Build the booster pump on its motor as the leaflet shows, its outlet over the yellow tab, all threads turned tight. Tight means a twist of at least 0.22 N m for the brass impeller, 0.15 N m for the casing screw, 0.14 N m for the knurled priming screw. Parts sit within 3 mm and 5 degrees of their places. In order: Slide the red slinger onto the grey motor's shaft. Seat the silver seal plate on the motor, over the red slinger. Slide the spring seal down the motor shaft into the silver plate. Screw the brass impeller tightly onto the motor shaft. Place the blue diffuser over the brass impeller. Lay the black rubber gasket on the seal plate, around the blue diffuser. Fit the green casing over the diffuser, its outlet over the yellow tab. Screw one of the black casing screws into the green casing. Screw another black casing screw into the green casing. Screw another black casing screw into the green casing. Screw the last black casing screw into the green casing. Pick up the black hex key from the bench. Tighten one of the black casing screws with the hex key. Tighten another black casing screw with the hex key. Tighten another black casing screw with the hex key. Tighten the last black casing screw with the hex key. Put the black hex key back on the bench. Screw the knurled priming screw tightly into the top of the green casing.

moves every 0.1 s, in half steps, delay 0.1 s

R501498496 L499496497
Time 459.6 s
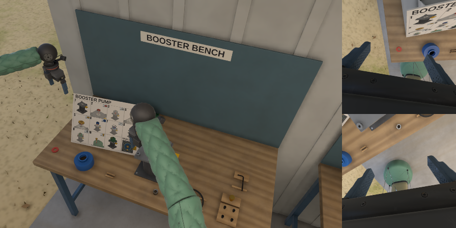C544 R484718414500600500580500440110e523680295 L363729528500600500580500440110e251691470

R499494497 L499494497
R499488497e501494513 L501486496e515490506
R499476497e501482513 L501474496e515478506
R501466496e501472513 L501464496e515466506
R501458496e501466513 L499456497e515462506
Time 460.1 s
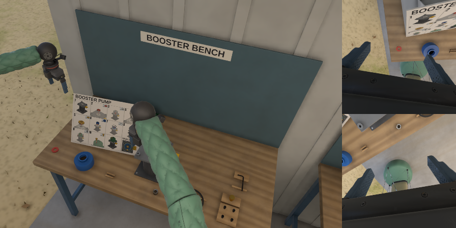C544 R484715415500600500580500440110e523678295 L363726528500600500580500440110e251689470

R501448496e498460513 L499448497e517456507
R499442497e498458513 L499442497e517456507
R499450497e500462514 L501448496e517458507
R499454497e500462514 L502452497e517458507
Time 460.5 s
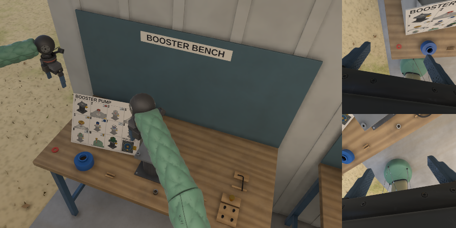C544 R484706414500600500580500440110e523669295 L363717528500600500580500440110e251680470

R499458497e501464513 L501456496e517458507
R501454496e501462513 L499454497e515458506
R501452496e501460513 L499452497e515456506
R501456496e501462513 L501454496e515458506
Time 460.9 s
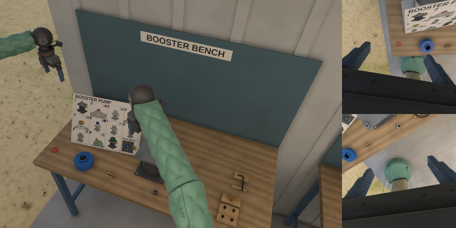C544 R484696415500600500580500440110e523660295 L363707528500600500580500440110e251671470

R499456497e500462514 L501452496e517458507
R499458497e500462514 L501456496e517460507
R499454497e500462514 L499454497e517458507
R501458496e501464513 L499456497e515458506
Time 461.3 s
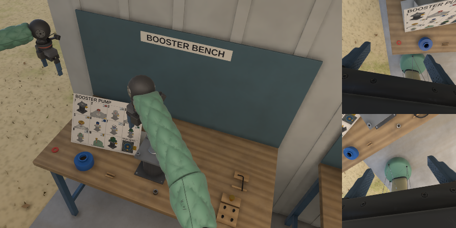C544 R484687415500600500580500440110e523651295 L363698528500600500580500440110e251662470

R501456496e501464513 L501454496e517458507
R501456496e500462514 L501456496e517458507
R499452497e500460514 L501452496e517456507
R499454497e500460514 L499452497e517456507
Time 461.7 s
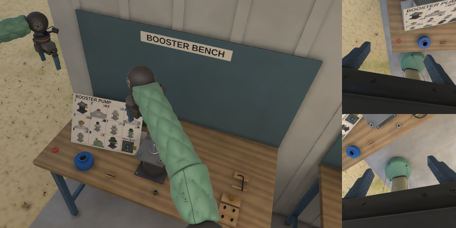C544 R484678414500600500580500440110e523642295 L363689528500600500580500440110e251653470

R501454496e500462514 L499452497e517456507
R501456496e500462514 L501454496e517458507
R501456496e500462514 L501454496e517458507
R499458497e500462514 L501456496e517458507
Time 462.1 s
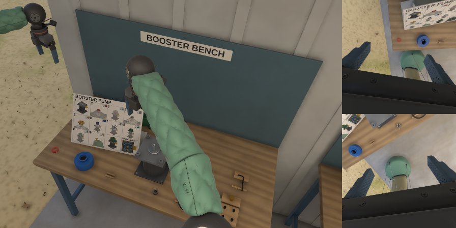C544 R484669414500600500580500440110e523633295 L363680528500600500580500440110e251644470

R501466496e501466513 L501464496e516462509
R501474496e503476514 L501474496e516470509
Re501492516
hold
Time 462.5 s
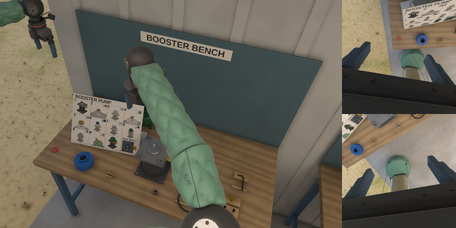C544 R484662414500600500580500440110e523625295 L363673527500600500580500440110e250636470

hold
hold
hold
hold
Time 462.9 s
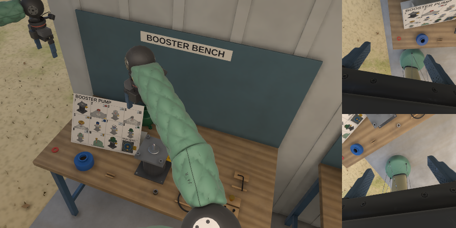C544 R484663415500600500580500440110e523625295 L363674528500600500580500440110e250636470

R501496496 B501499501
L499494497 B505497504
B509495507
B513492510
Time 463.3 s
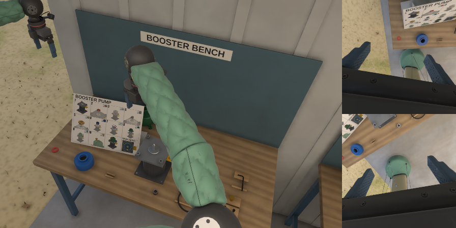C544 R484662415500600500580500440110e524625296 L362673528500600500580500440110e250636470

B516489512
B520487515
B523486518
B526484520
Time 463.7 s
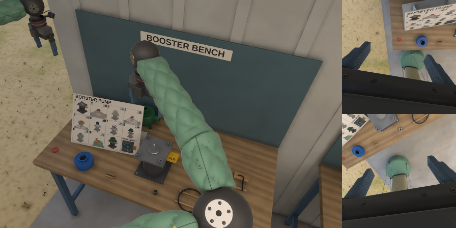C544 R488663423500600500582500443110e532625305 L362674532500600500582500443110e252636470

B528483521
B531481524
B532480525
B532480525
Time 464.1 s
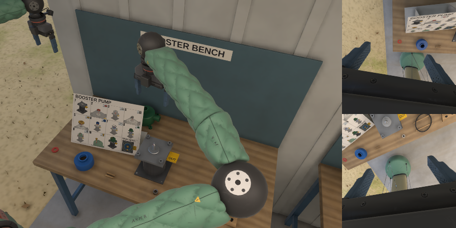C544 R492662437500600500585500448110e544625323 L360673537500600500586500448110e254636469

B533480525
B533480525
B532480525
L501496496 B531481524
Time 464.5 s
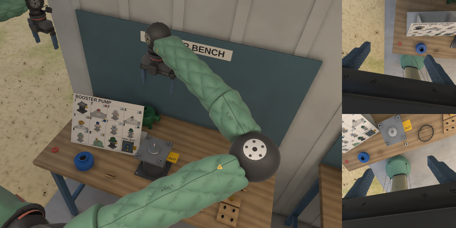C544 R497662454500600500589500454110e556625343 L357673544500600500589500455110e257636468

B529482522
B526484520
B524485518
B521487516
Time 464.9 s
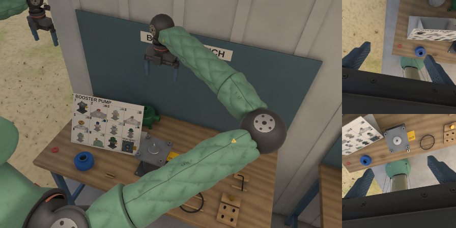C544 R500663470500600500592500460110e566625363 L355673551500600500592500460110e259636468

B518489514
B514491511
B510493508
B506496505
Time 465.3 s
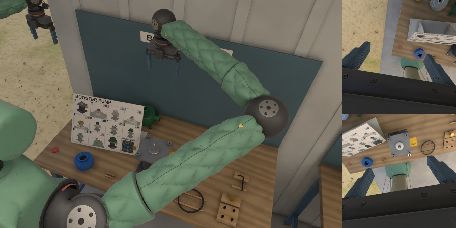C544 R501662479500600500593500464110e572625375 L353673554500600500593500464110e260636467

hold
hold
R509518484502500501460 L499518484500500500460
R519544472501500503460 L501544474500500500460
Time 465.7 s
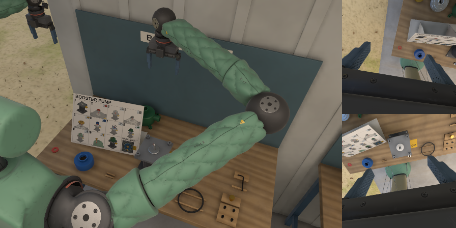C544 R501662481500600500594500465110e573625378 L352673555500600500594500465110e261636467

R532570461501500503460 L502572462500500500460
R539582454502500504460e533550459 L501588452500500500460e481536496
R541588448503500507460e536552452 L497596447e478536490
R537588446503500507460e533556448 L497598444e480534491
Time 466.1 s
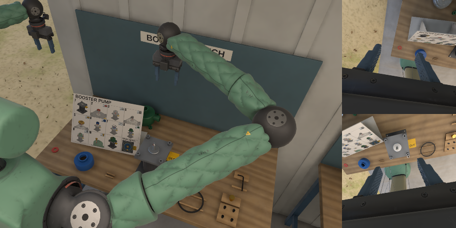C544 R506676475499600501594502465064e579633370 L352687548500600500594500465062e256642465

R537590446502500504500e530558450 L495598443e482538495
R537592446502500504500e528558449 L494600445e485536494
R539594447501500506500e526558445 L496600446e486534495
R538590448501500506500e522554447 L496596449e491530496
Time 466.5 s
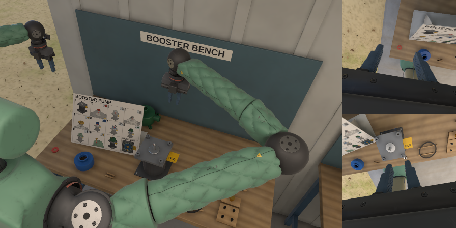C544 R514695464495600502594506465024e587644356 L351709537500600500594500465062e249650461

R539592447501500506500e520554443 L497598447
R540592445502500504500e516550441 L496600446
R540594445502500504500e514550441 L497600444
R538588448502500504500e510546446 L496596446
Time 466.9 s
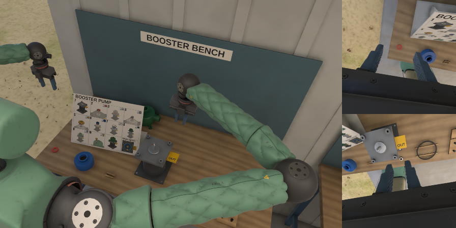C544 R522715453491600503593510465024e591655341 L350730526500600500594500465062e245657458

R536588447501500506500e507542447 L495596448
R537594446501500506500e505538443 L495602448
R538592448502500504500 L496598449
R537588450502500504500 L495598448
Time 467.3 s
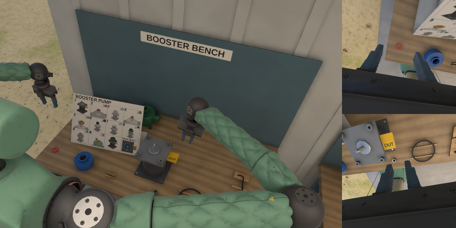C544 R530735442487599504593514465024e593664327 L349752515500600500594500465062e242663456

R536588447502500504500 L495596448
R537592446502502504500 L495600448500502500500e511524515
R536590447504502505500 L495598448e518522520
R537588450504500505500 L495598448e517524521
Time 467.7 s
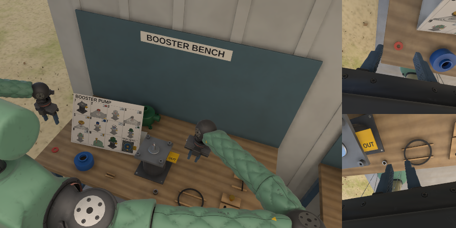C544 R538754432484599506592517465024e593672314 L349773505500600500594500465062e242670456

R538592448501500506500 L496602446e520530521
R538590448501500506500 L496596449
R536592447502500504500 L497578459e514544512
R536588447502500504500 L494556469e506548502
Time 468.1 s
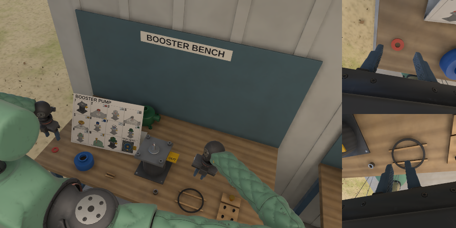C544 R546774421480598507591521465024e592677303 L348794494500600500593500464062e245675459

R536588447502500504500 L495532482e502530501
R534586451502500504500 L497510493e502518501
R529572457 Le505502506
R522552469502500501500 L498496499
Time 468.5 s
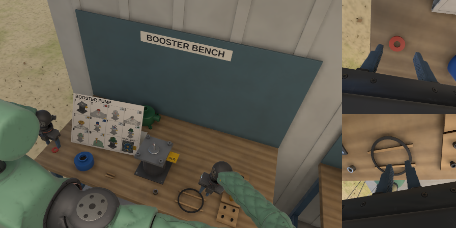C544 R554793411477597509591525466024e590679297 L347803490500600500593500464062e244682458

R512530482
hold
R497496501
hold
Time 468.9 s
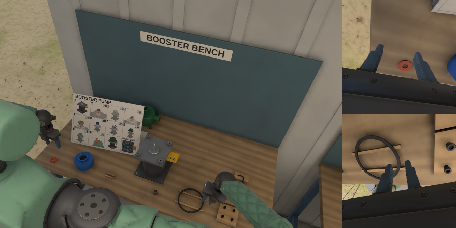C544 R558801407476597509590526466024e590680296 L348802490500600500593500464062e244681458

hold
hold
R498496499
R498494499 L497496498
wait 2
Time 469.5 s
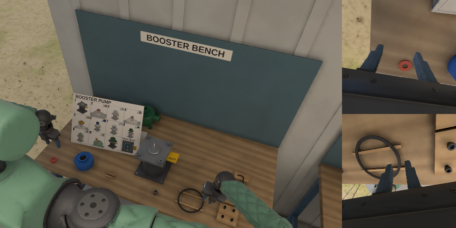C544 R557801407476597509590526466024e590680296 L347802490500600500593500464062e244681458

hold
L501498484
L505498465
L506500439
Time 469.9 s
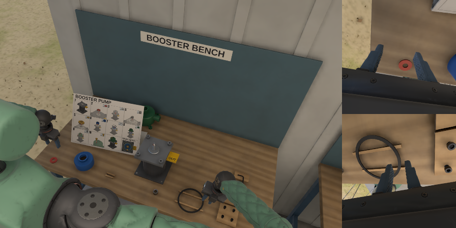C544 R557800407476597509590526466024e590680296 L347802489500600500593500464062e244681458

L507500422503500499500
L507500430
L506500448
L503498475
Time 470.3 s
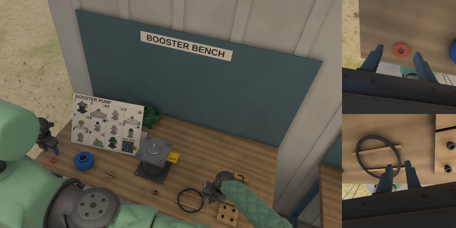C544 R557800407476597509590526466024e590680296 L349802475500600501593500464062e242683456

hold
hold
hold
L498514499
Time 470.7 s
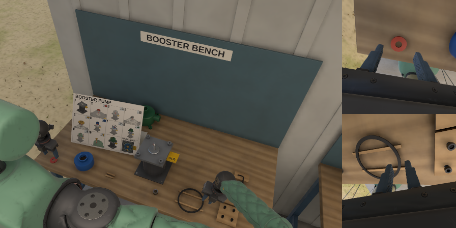C544 R557801407476597509590526466024e590680296 L350802472500600501593500464062e242684455

L498530496e520506521
L499542497498500499500e523514523
L497544501e522524517
L497538501e510530507
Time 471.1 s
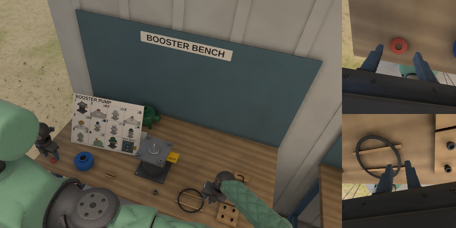C544 R557800407476597509590526466024e590679296 L350808472500600500593500464062e244685458

L497524498e509524504
Le505512503
hold
L500500500
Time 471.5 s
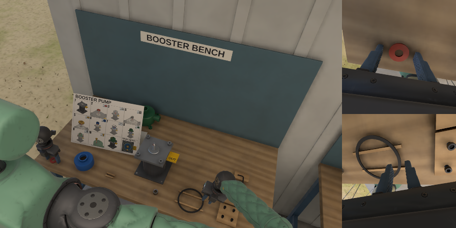C544 R557800407476597509590526466024e590680296 L350814472500600500593500464062e245689458

L500498500500500500460
L500498500500500500460
L498498499500500500460
L498498499
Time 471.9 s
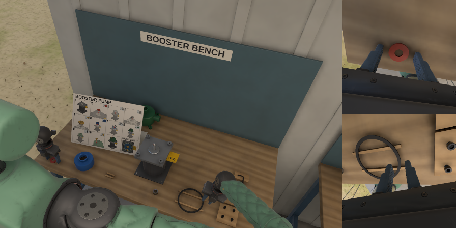C544 R557800407476597509590526466024e590680296 L350814472500600500593500464062e245690458

hold
hold
L498498499500500500460
L498498499500500500490
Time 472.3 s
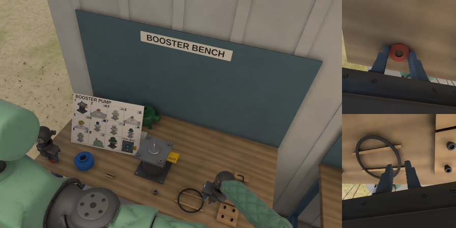C544 R557800407476597509590526466024e590680296 L350814472500600500593500465039e245690458

L498498499500500500490
L498498499500500500490
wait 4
L501482498
L508464498
L534446497
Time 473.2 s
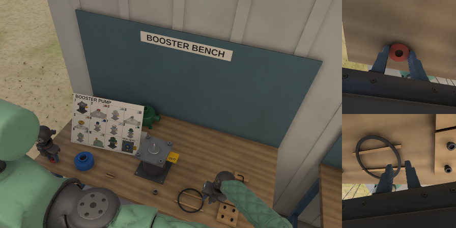C544 R557800407476597509590526466024e590680296 L350811472500600500593500465039e245689458

L561438493
L583434492
L592440493e568498564
L595446492e579496569
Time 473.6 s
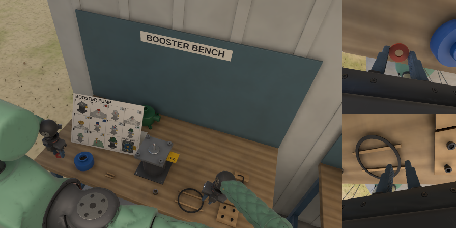C544 R557800407476597509590526466024e590680296 L364799471500600500594500465039e250688463

L598450492e585496570
L598456492e587500567
L601458491e597500567
L601458491e598500562
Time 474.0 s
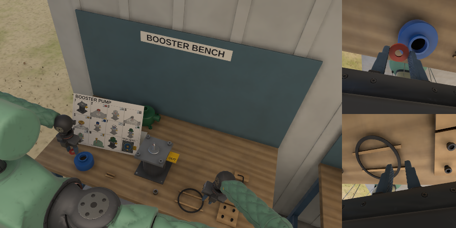C544 R557801407476597509590526466024e590680296 L385789470500600500594500465039e266687477

L601458491e601500557
L601460491e606498554
L603460491501500498500e609496550
L601460491e610492544
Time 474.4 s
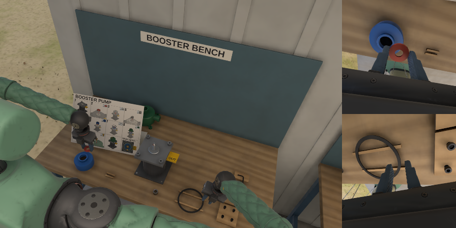C544 R557801407476597509590526466024e590680296 L407781469500600500594500465039e286687489

L602458493
L603458491
L599462490
L599460490e610488524
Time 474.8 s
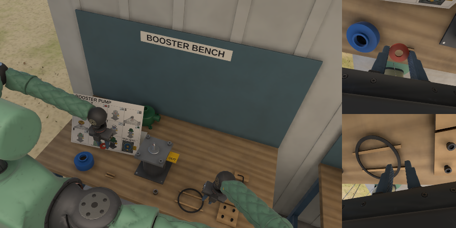C544 R558801407476597509590526466024e590680296 L429773467500600500594500465039e308685497

L602458493
L602458493
L601460491
L598460492e608486506
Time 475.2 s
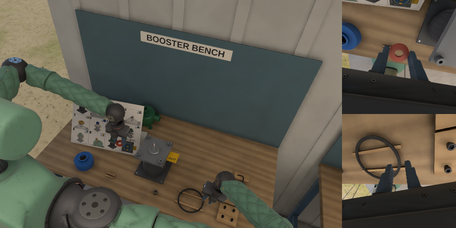C544 R558801407476597509590526466024e590679296 L451765466500600500594500465039e330682502

L598460492
L601462491
L603464491
L601476491e604498489
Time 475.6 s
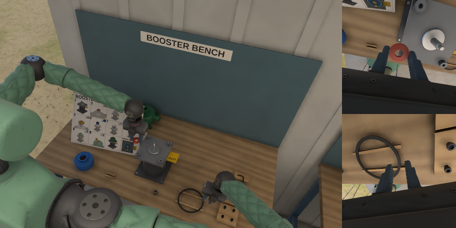C544 R558800407476597509590526466024e590680296 L472757465500600500594500465039e351679503

Re505496518 L596488491e603504484
L572500494e578512486
L544510496e548516490
L516510499
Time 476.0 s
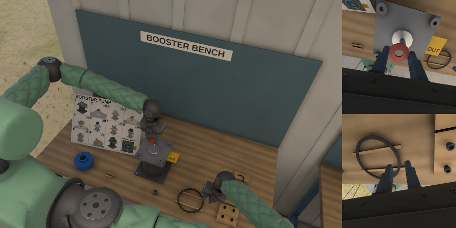C544 R558801407476597509590526466024e590679296 L491756464500600500594500465039e370679500

R496494499
hold
hold
L498508496
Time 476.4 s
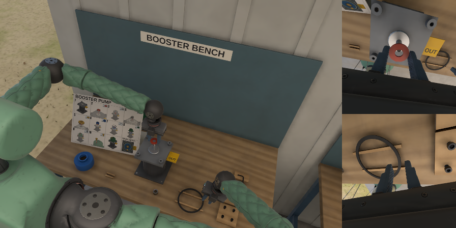C544 R557800407476597509590525466024e590679296 L492757463500600500594500465039e372680500

L498520496
L498530496
L497536498
L496546499
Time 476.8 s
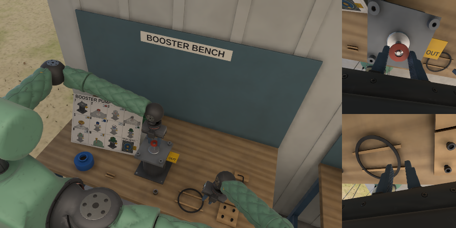C544 R558800407476597509590526466024e590679296 L492762463500600500594500465039e373682499

L497548501e513528495
L498542499
L498522499500500500523
L498508499
